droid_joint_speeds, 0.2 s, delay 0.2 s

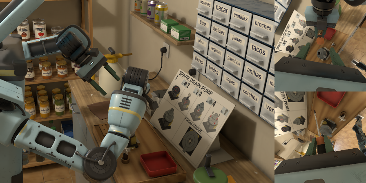R joints 66 28 -36 103 -106 97 107, 490 -113 259, 21 51 -83, -73 -49 -48, 26. L joints 103 12 -74 117 -121 94 -154, 400 -65 347, 63 -31 -71, -77 -35 -54, 66. Torso joints 518. Base. Camera 79 -1225 877, 32 85 -42, 94 -33 3

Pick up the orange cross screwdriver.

[0.01, -0.01, 0.00, 0.00, 0.00, 0.00, 0.00, 1.00, 0.00, 0.00, 0.00, 0.00, 0.00, 0.00, 0.00, 0.40, 0.000, 0.000, 0.000, 0.00]
